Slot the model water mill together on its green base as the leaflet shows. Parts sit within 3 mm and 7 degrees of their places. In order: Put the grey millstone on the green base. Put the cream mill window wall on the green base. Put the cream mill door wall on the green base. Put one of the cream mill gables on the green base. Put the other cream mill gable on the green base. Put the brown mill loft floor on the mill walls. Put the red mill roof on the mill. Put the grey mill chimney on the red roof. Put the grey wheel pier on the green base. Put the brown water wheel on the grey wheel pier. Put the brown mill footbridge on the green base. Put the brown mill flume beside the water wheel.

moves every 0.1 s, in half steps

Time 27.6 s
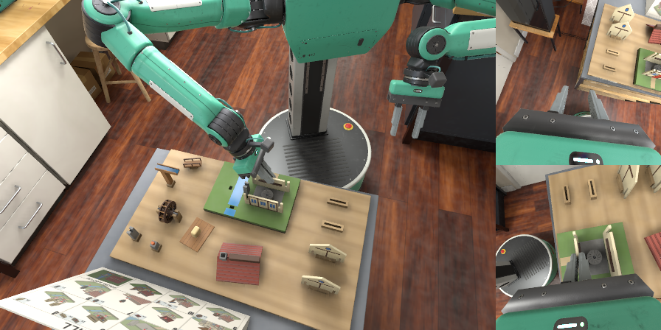C555 R496695372547587483468499405004e405602431 L579669384487584448403499523040e679622422

hold
hold
R501498502
hold
hold
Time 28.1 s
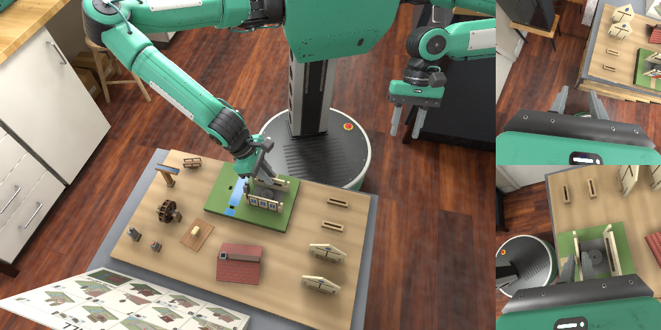C555 R496696372547587483467499406014e405602431 L579669384487584448403499523040e679622423

R501480502
R497460504500502500500
R480444509502516504500
R458436515504532507500e474486557
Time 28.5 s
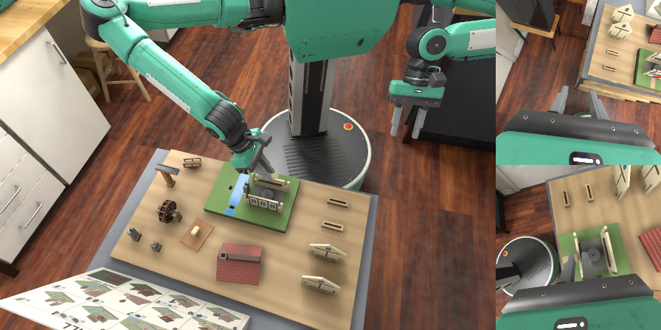C555 R494688373545587481462500408014e403600436 L579669384487584448403499523040e679622422

R435438523505546509500e461504580
R418448530505554509503
R414460530504552507500
R417468528505546504500
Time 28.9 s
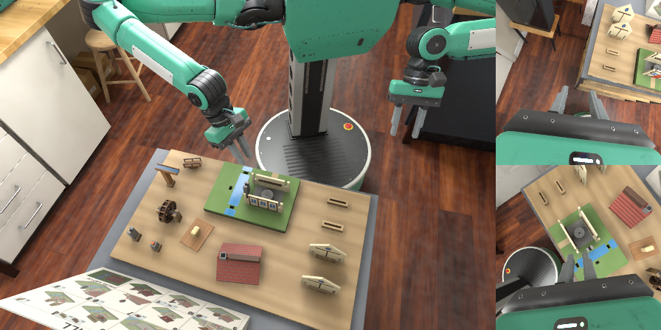C555 R477677378531590469431499428017e392608457 L579669384487584448403499523040e679622423

R430478526504536503500
R443486521501526502500e484682551
R448492521498520501500e505650540
R447494519498518501503e511610542
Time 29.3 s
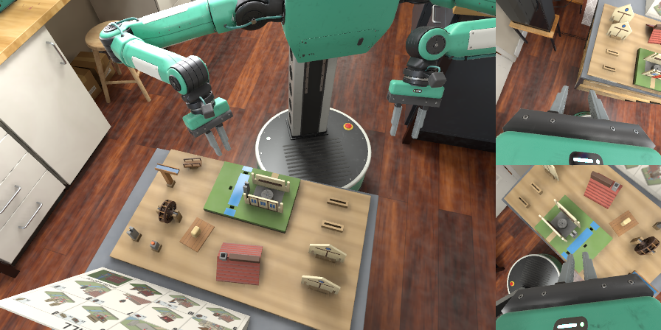C555 R463673383524590463417500445017e389645470 L579669384487584448403499523040e679622423

R464498508487508493500e523606542
R484506491476496485500
R522512473476484485500
R567510455480476488503
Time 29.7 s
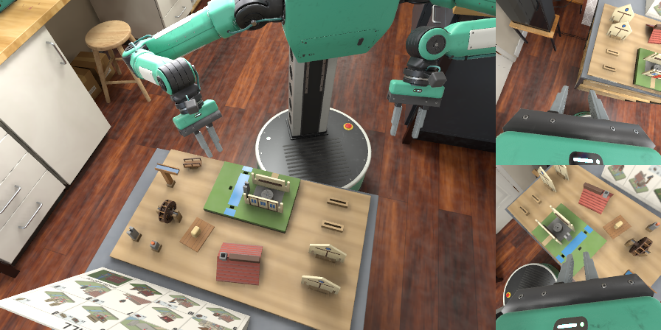C555 R460674381533582453418500443020e393665477 L579669384487584448403499523040e679622423

R575506453487478493500
R559502466494484497500
R548498475495488496500
R543498475495490496500e506490452
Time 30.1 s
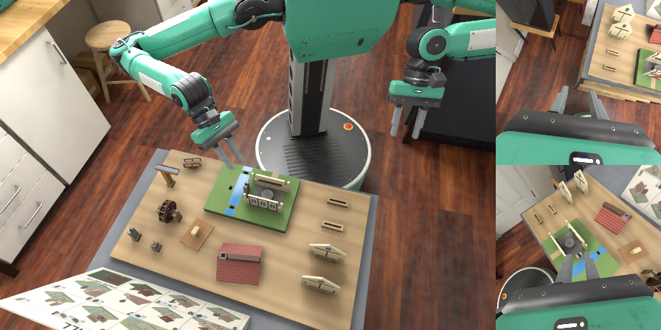C555 R474676372543577453426499432023e391653466 L579669384487584448403499523040e679622422

R549500469498488496500e530562437
R560500464499486498500e553598417
R566500458499486498500e560588413
R574498452497484499500
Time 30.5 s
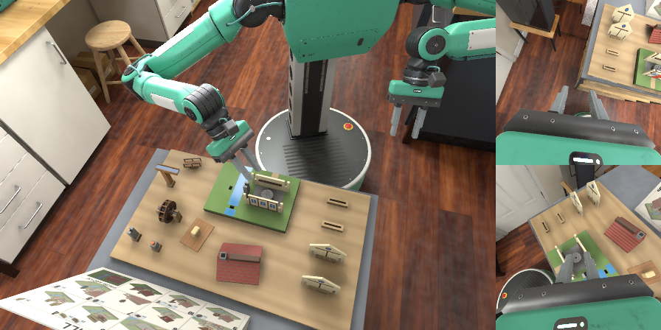C555 R486676363548576456433500426023e400669450 L579669384487584448403499523040e679622422

R582498445498482501500
R584496440502482504500
R583496438502482504500
R578498438503482505500
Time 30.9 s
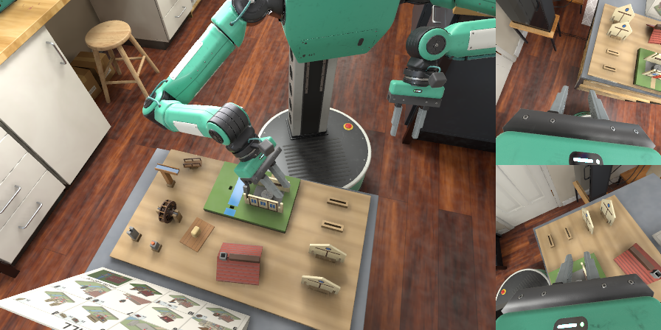C555 R504676349553577464444500417023e417677428 L579669384487584448403499523040e679622422

R574500436504484507500
R573500432504484507500
R570502431503482510500
R562506429505480513500
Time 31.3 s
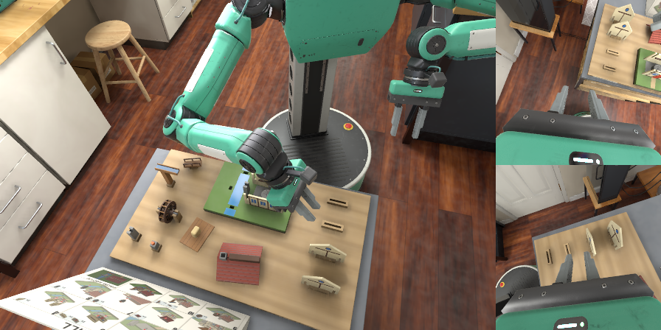C555 R520677334552582475457500410023e436675408 L579669384487584448403499523040e679622422

R554512431505482513500
R536520449503486510500
R518524470501492506500
R505516488499498503500
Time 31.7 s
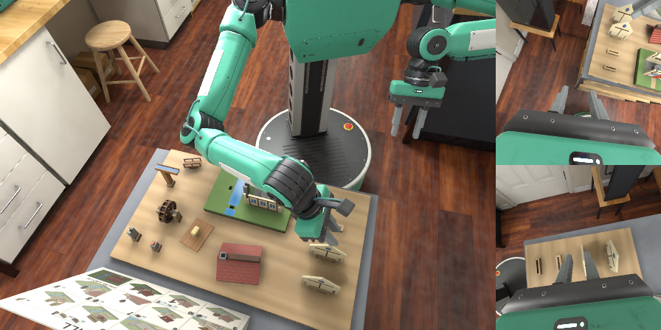C555 R529681322548586484467500405023e450670398 L579669384487584448403499523040e679622422

hold
R498500501500500500500
R498498501
hold
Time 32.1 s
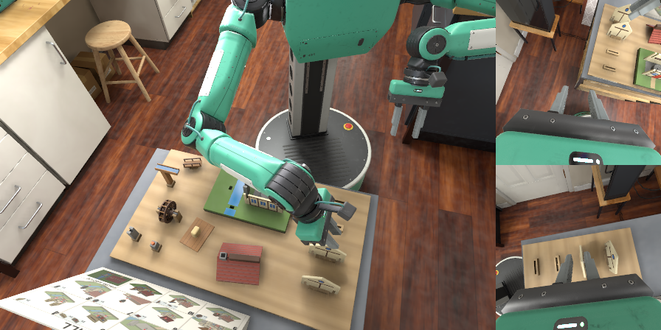C555 R529682322547587484468500405023e450670398 L579669384487584448403499523040e679622423

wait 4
R498498501
hold
hold
hold
R496512502
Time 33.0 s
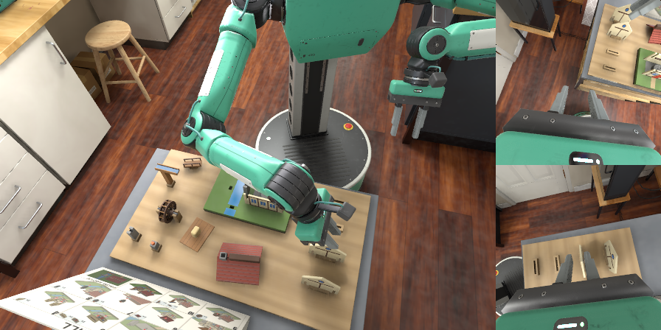C555 R529682321547587484467500405023e450670398 L579669384487584448403499523040e679622423

R493530499498502501500e502518508
R495542498e504524512
R498544501
R499540503
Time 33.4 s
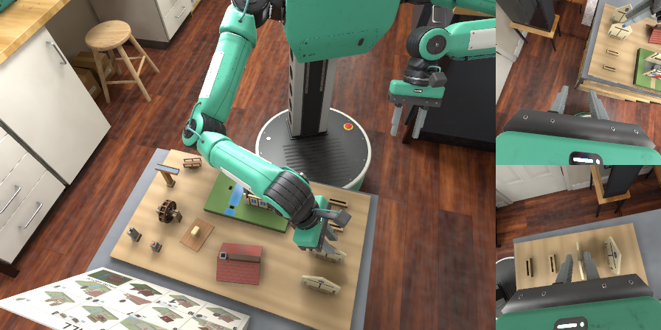C555 R528689321547587483467499406023e450675400 L579669384487584448403499523040e679622422

R499528503
R501512502
hold
R499498503
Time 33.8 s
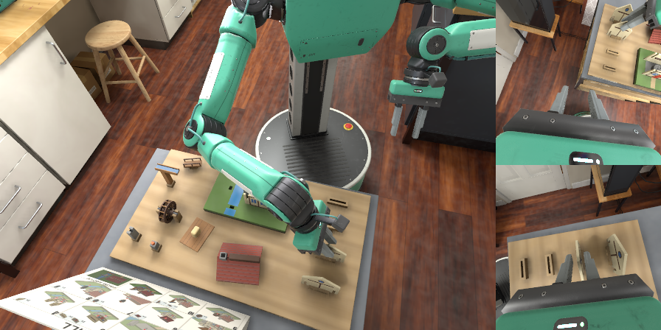C555 R528695321547587483467499406023e450676401 L579669384487584448403499523040e679622422

R499498503500500500477
hold
hold
hold
hold
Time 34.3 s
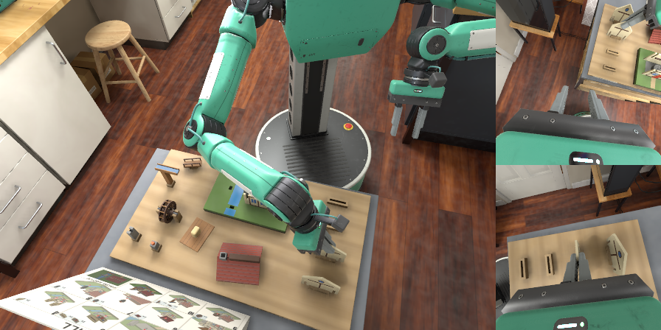C555 R528695321547587483467499406004e449676401 L579669384487584448403499523040e679622422

hold
R501484502
R499470503500502500500
R497454506500506500500
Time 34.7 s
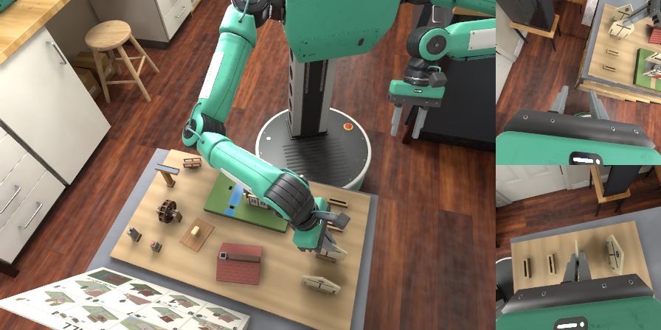C555 R528691321546587482465499406004e449675401 L579669384487584448403499523040e679622422

R491444514500514500500
R481442528500534500500
R472448542500552500500e467506520
R467460549500558500500
